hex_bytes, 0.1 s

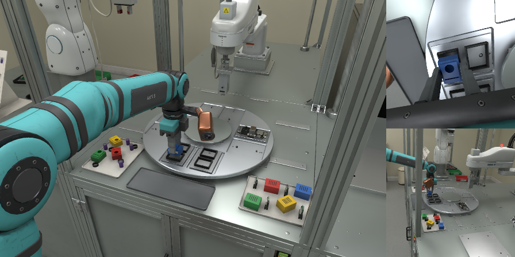R -62 566 772, 0 100 0, 37 0 93, 33. Base. Camera 647, 0 54 84, 100 0 0

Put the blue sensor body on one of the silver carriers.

803805833800800800CD2800800800
